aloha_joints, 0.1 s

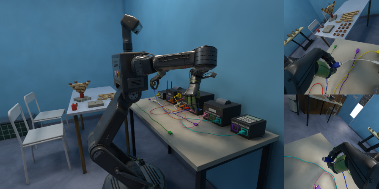R joints 101 61 -116 120 -79 108 38, 297 -344 152, 6 -15 -99, -91 -41 0, 9, tips 15 34 123, 24 59 125, 6 58 125, -10 43 56, -22 42 50. L joints 104 41 -118 114 -72 104 39, 337 258 163, 8 14 -99, 83 -56 -1, 9, tips 16 -33 124, 24 -59 126, 7 -55 125, -10 -41 57, -22 -41 51. Torso joints 427. Base. Camera -275 -993 444, 35 91 -24, 93 -37 -5
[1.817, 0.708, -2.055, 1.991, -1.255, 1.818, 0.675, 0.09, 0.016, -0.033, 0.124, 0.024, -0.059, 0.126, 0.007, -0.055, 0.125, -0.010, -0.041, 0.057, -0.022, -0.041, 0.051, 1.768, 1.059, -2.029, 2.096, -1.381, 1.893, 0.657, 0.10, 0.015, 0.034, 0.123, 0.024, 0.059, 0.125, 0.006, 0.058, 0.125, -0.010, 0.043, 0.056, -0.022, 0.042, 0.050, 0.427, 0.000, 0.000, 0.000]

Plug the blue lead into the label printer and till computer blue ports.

[1.889, 0.672, -2.086, 2.014, -1.276, 1.844, 0.565, 0.00, 0.017, -0.053, 0.117, 0.022, -0.048, 0.122, 0.006, -0.045, 0.120, -0.010, -0.043, 0.056, -0.021, -0.041, 0.051, 1.883, 0.915, -2.075, 2.136, -1.286, 1.886, 0.658, 0.00, 0.018, 0.057, 0.114, 0.021, 0.046, 0.120, 0.005, 0.047, 0.120, -0.010, 0.043, 0.056, -0.022, 0.042, 0.050, 0.428, 0.000, 0.000, 0.000]
